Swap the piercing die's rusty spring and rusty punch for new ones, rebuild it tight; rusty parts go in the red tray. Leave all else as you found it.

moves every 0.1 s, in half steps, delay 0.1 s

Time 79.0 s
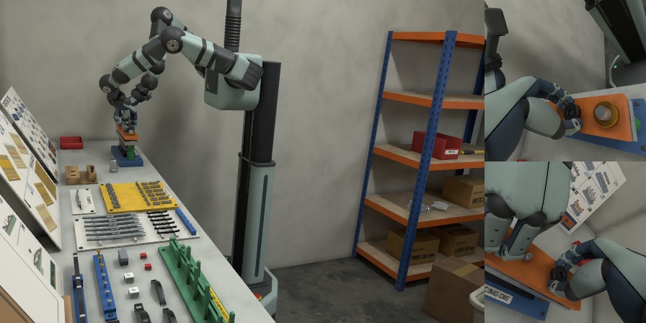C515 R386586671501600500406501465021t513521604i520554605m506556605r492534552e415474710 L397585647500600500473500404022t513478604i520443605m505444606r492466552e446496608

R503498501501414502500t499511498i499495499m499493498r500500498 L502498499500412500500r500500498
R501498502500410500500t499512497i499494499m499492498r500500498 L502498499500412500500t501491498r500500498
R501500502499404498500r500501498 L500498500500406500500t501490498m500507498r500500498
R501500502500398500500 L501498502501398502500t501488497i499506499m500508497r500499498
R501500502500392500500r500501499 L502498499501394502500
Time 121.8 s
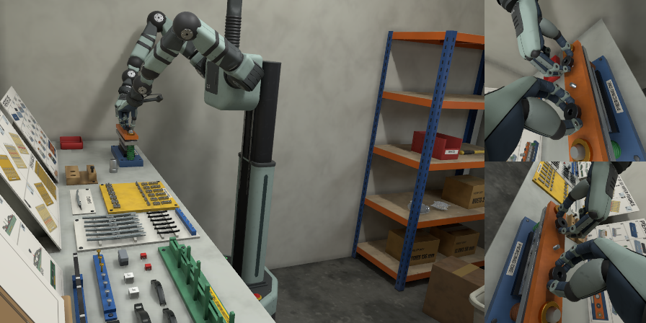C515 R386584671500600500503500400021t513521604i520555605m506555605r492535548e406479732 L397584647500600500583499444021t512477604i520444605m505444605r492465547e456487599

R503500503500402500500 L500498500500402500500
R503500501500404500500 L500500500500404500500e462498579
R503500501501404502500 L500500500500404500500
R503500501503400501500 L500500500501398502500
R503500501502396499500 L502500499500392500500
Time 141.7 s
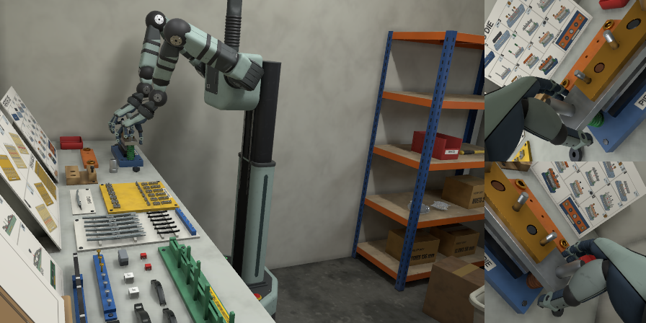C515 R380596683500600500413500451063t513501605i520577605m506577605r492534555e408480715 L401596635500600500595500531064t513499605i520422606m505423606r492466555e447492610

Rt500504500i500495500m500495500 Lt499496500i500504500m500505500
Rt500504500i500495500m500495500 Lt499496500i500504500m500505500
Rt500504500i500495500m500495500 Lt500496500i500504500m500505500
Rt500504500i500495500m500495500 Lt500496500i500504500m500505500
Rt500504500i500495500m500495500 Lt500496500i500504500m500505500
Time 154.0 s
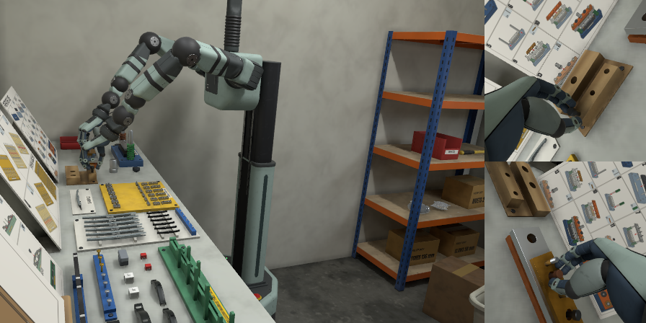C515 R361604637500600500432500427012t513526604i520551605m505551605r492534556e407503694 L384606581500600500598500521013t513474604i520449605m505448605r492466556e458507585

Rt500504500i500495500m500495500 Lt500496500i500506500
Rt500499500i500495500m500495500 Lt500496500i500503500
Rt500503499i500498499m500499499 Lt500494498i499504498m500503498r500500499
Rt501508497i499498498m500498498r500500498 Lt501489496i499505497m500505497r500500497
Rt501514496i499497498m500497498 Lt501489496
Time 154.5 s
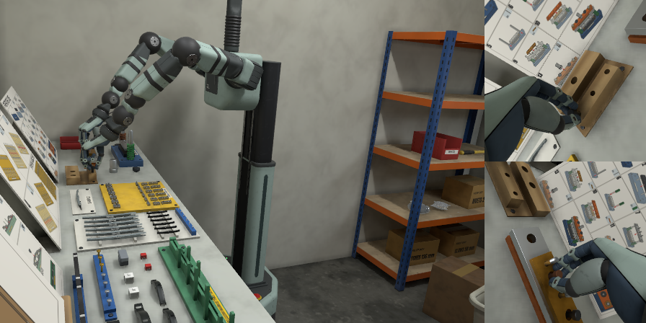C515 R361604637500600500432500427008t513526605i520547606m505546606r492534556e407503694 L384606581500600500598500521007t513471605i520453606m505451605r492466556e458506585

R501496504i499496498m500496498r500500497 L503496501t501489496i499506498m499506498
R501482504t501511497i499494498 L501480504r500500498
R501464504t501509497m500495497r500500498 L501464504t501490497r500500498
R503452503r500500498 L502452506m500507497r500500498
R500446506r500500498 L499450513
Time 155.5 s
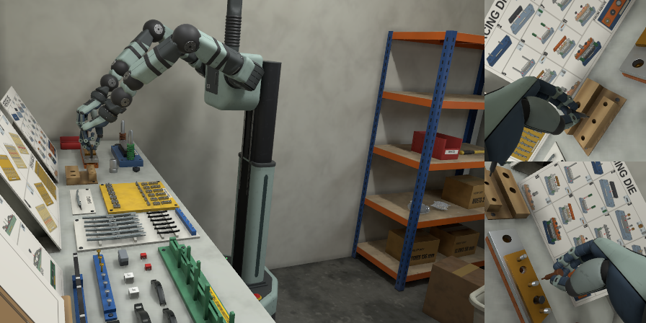C515 R356588645498600503428501430005t513530604i521548605m505546604r492534550e409490699 L379592594500600500598500519004t513470604i520455605m505451605r492466549e456496592

R445512581511520511500 L465478593
R445514581510520509500 L465480593500504500500
R446514583512520508500 L464480595500504500500r500499499
R446514583512520508500r500501499 L464486595500506500500
R446514583511520511500 L466494590500506500500
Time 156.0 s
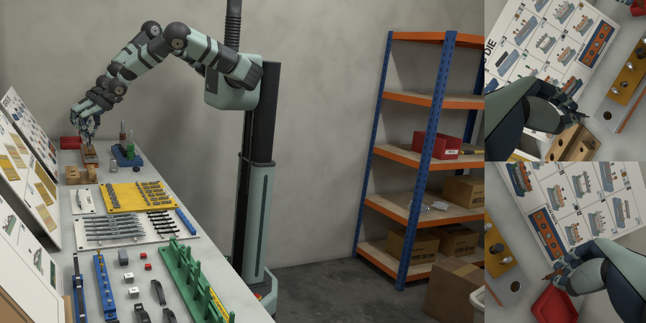C515 R341591667491598515416501445005t513530604i520548605m504546604r492535548e406491703 L368587619500600500599500515004t513470604i520455605m505451605r492465548e447495606

R445514581511520511500 L472514573
R447514580512518508500 L480530553501502502500
R451514573510516509500 L491534527
R458512563509516507500 L499528509
R467508549507514506500 L503514501
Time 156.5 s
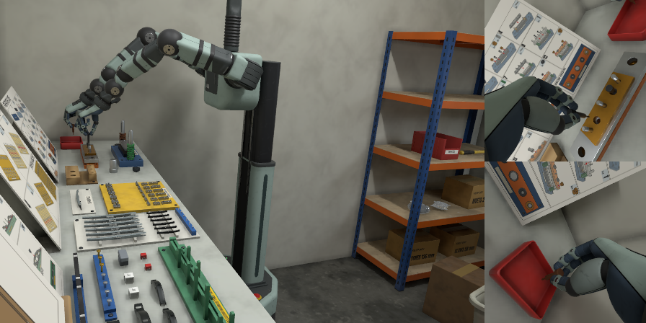C515 R325595689487596526408498461005t513530604i520548605m504546604r492536547e401499707 L361591637500600500599500512004t513470604i520455605m505451605r492464547e440501619

R479504536504510505500m501497499
R490500519503504503500 L504498499
hold
R504498499
hold
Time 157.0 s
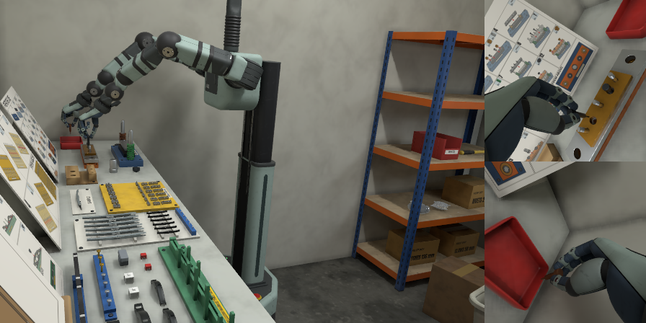C515 R319597698486594531405497468005t513530604i520548605m506547605r492536547e399503708 L361593637500600500599500512004t513470604i520455605m505451605r492464547e439503619

hold
hold
R504498499 L504498499
R506498498
L504498499
R504496499 L504498499
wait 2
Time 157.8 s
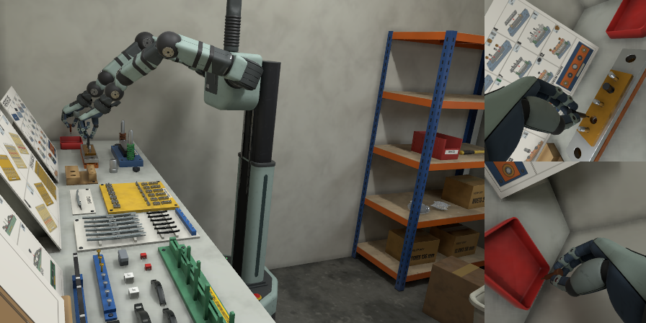C515 R320597697486594531405497468005t513530604i520548605m506547605r492536547e399503708 L361593637500600500599500512004t513470604i520455605m505451605r492464547e439503619

R504500499 L504500500
R504504499 L504502500498500501500
R506508498 L504504500
R506510500 L505504502497500499500
R504510500 L507506502t500490497i498504499m500508496
R504508500 L506508500498500501500
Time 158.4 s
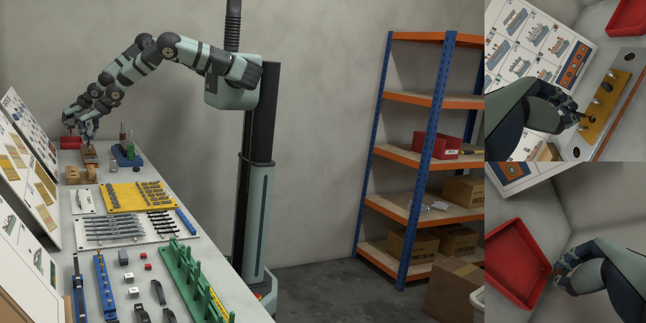C515 R320599697486594531405497468005t513530604i520548605m506547605r492536547e399504708 L362594637500600499599500512004t513470604i520455605m505451605r492464547e439503619

R504508499 L504510499498500501500
R504510499 L504510499498500501500
R502510499 L504510499
R503508501 L504508500t500493498i500502499m500505498
R503508501 L503506501
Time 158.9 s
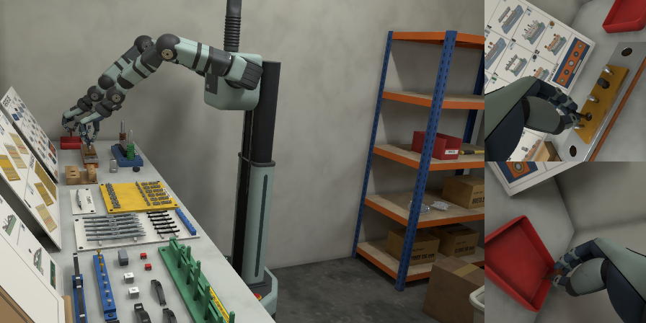C515 R320602697486594531405497468005t513530604i520548605m506547605r492536547e398506707 L362597637500600497599500512005t513470604i519455605m505451605r492464547e439505620

R504510500 L503504501
R504510499 L504504499
R504508499 L504504499
R502508499 L504504499
L503506501
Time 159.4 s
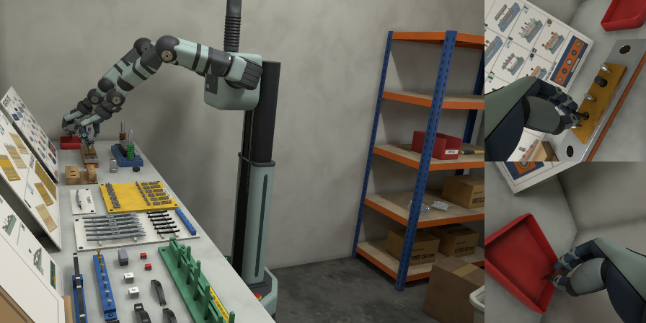C515 R320606697486594531405497468005t513530604i520548605m506547605r492536547e398509707 L362599637500600497599500512005t513471604i520455605m506451605r492464547e438506620

L503508501
R504498500 L503510501
L504510499
L504510499
L504510499
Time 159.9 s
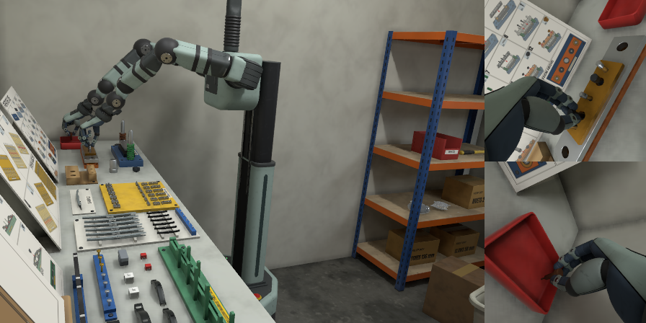C515 R321606697486594531405497468005t513530604i520548605m506547605r492536547e398510707 L362602637500600497599500512005t513471604i520455605m506451605r492464547e438508621

L502510499
L502510499
L504498499
Lt500491497m499506497
hold
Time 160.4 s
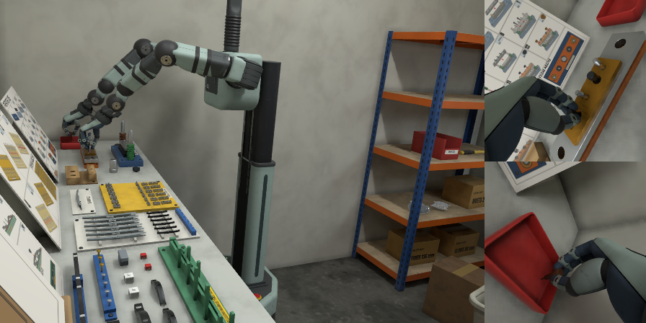C515 R321606697486594531405497468005t513530604i520548605m506547605r492536547e398510707 L362604637500600497599500512005t513471604i520455605m506451605r492464547e437510621

hold
hold
hold
Rt500509497m499497499 Lt500492497
Rt500504499i499497499m500499500 Lt500496499i499501500m500503499
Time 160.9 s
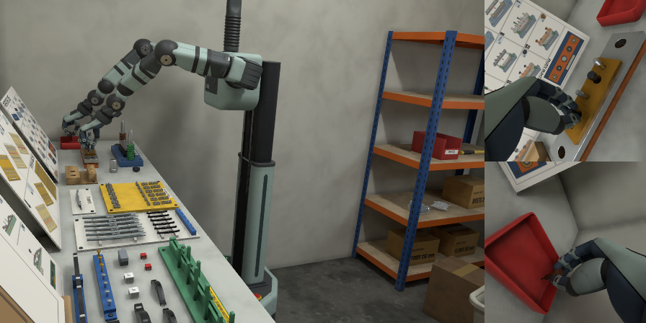C515 R321606697486594531405497468005t513530604i520548605m506547605r492536547e398510707 L362604637500600497599500512005t513470604i520454605m505451605r492464547e437510621

Rt500499500i500501500m501500500 Lt500500501i500499500m500500501
Rm501500500 Lt500501500m500499500
Ri500501500m500501500 Li500499500
Rt500500499 Lt500501499i500499500m500499499
Rt500499500i500501500m500502500 Lt500501500i500498500m500498500
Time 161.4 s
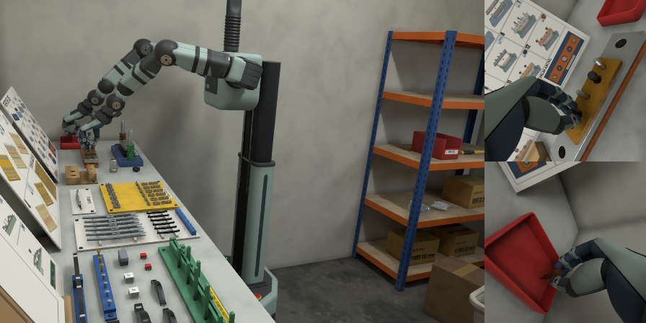C515 R321606697486594531405497468009t513528604i520550606m506548605r492536547e398510707 L362604637500600497599500512008t513472605i520453605m505450605r492464547e437509621

Rt500495500i500506500m500506500r500500501 Lt500505500i500493500m500494500r500500501
Rt500491500i500509499m500510499r500499504 Lt500508500i500489500m500492500r500501504
Rt500493500i500507500m500508500 Lt500506500m500494500r500502505
Rr500499505 Lr500502506
Rt500499500r500499505
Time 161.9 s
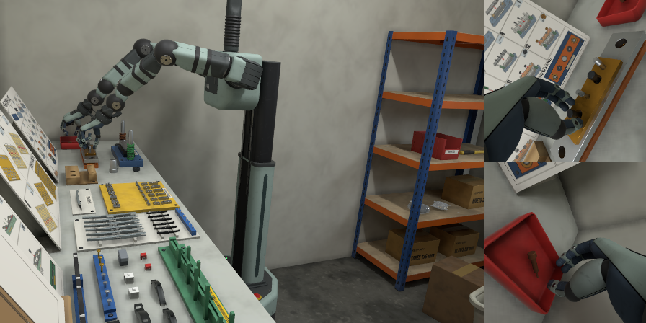C515 R321606697486594531405497468024t513521604i520558605m506557605r492535550e398510707 L362604637500600497599500512023t513479604i520443605m505442605r492465550e437509621

Lt500501500r500500503
Rm499501500 Lr500500502
Rr500500501
hold
hold
R506480500t500498501i500502500m500502500 L504480500t500502500i500498500m500498500
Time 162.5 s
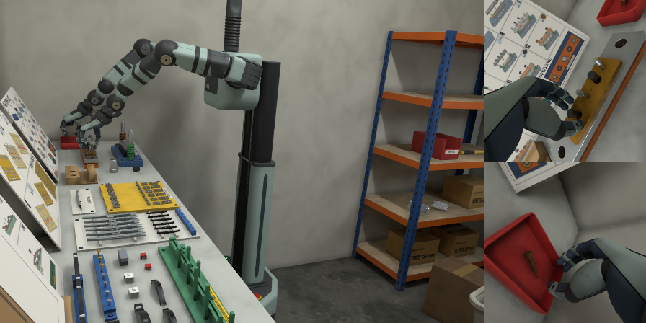C515 R321606697486594531405497468027t513520604i520559606m505559605r492534555e398510707 L362604637500600497599500512026t513480604i520441605m505441605r492466555e437510621

R512464498t500494501i500506500m500506500 L507460495500498500500t500506500i500495500m500495500
R538454492497496497500t500491500i500509500m500509500 L521450477500492500500t500509500i500492500m500491500
R565452486492492495500 L541450456500484500500t500508500i500492500
R583452481489488494500 L557452435501472502500i500495500
R591456480486486492500 L567456423503464501500
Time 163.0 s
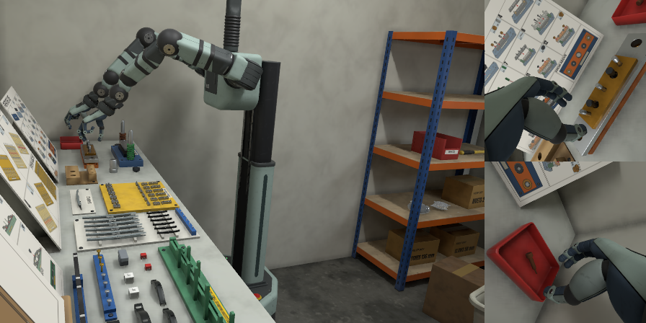C515 R330597695487595527407497464044t512511604i520567606m505567605r492534555e401498708 L367593631500600497598501520043t513488604i520433605m505433605r492466555e441500617

R593460479486488491500 L570460420502462499500
R593462479488488490500 L568460420500462500500
R593462479488486490500 L568460420500464500500
R595460479488486490500 L570460420500464500500
R595460479486488491500 L570460420499464498500
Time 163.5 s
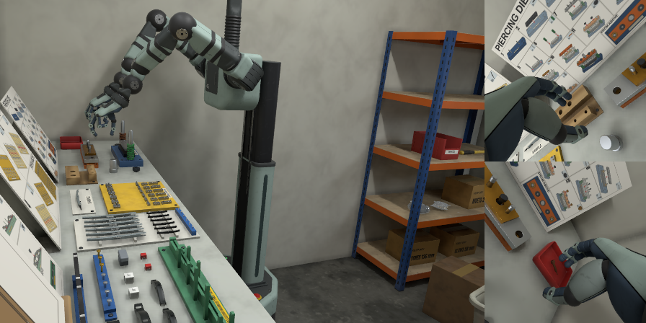C515 R357585688493599512413500451045t512510604i520568606m505568605r492534555e412476716 L387581606500600498583501556045t513490604i520432605m505432605r492466555e455485603

R593466479486488492500 L570460420501464497500e549474460
R587480481486486491500 L570460420502464499500
R576498481488486490500 L567460418500464500500
R555526487491492493500 L568460420500464500500
R538546492497496497500 L568460420500464500500
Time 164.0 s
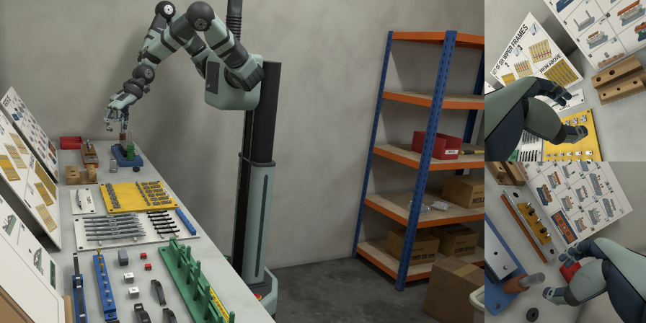C515 R379582682499600500418500442045t512510604i520568606m505568605r492534555e416470721 L406571584500600499560500580045t513490604i520432605m505432605r492466555e470477593

R522548496 L568460420500464500500
R510534498 L568462420500464500500
R503516501 L568460420500464500500
L569458422500464500500e552496478
L570458421500464500500e550500479
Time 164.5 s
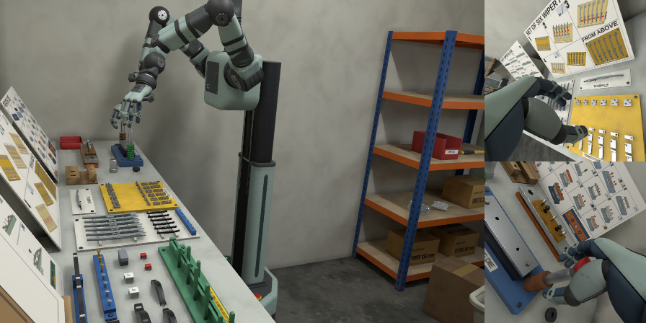C515 R381590681500600500419500442045t512510604i520568606m505568605r492534555e412475717 L422561564500600500533500595045t513490604i520432605m505432605r492466555e483474588

L570460421499464498500
L565462424499466498500
R501500502 L559464430500468500500
L549470445500474500500
L538476460500480500500
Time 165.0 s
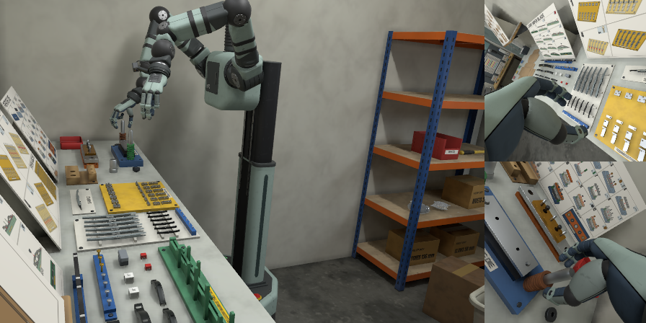C515 R381590681500600500419500442045t512510604i520568606m505568605r492534555e411475717 L440551542500600501500499600045t513490604i520432605m505432605r492466555e496473584

L520486479
L507494497
hold
hold
hold
